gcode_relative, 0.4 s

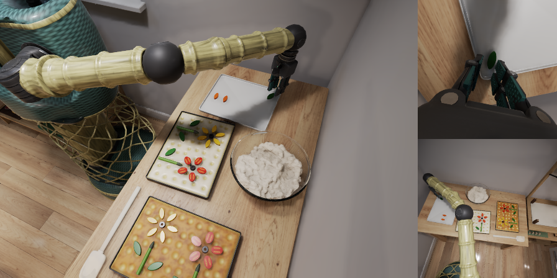R 926 101 55, -5 -7 -100, -75 67 0, 28. Camera 836 -698 802, -15 54 -83, 98 22 -4

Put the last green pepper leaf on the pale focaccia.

G91 G1 X-19.4 Y-14.1 Z-21.8 A-0.1 B-0.3 C2.0 S28.4
